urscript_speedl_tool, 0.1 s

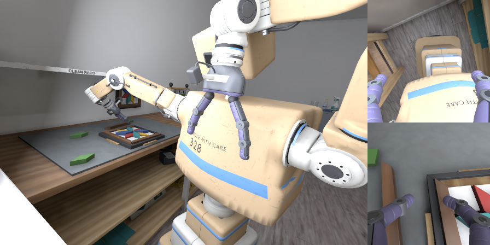R -352 296 1075, 47 71 53, 76 -1 -65, 43, tips 0 -30 146, 0 30 147. L 78 112 341, 0 100 0, -63 0 78, 126, tips 0 75 146, 0 -74 147. Base. Camera 1145, 3 24 97, 99 -11 0

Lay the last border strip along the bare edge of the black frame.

speedl(in_tool([-0.012, -0.169, 0.035, 0.51, 0.01, -0.53]), a=5) # right
rq_move(167) # right
set_thumb([0.000, 0.000, 0.000]) # right
set_index([0.000, 0.000, 0.000]) # right
speedl(in_tool([0.000, 0.000, 0.000, 0.00, 0.00, 0.00]), a=5) # left
rq_move(0) # left
set_thumb([0.000, 0.000, 0.000]) # left
set_index([0.000, 0.000, 0.000]) # left
set_base([0.000, 0.000, 0.00])
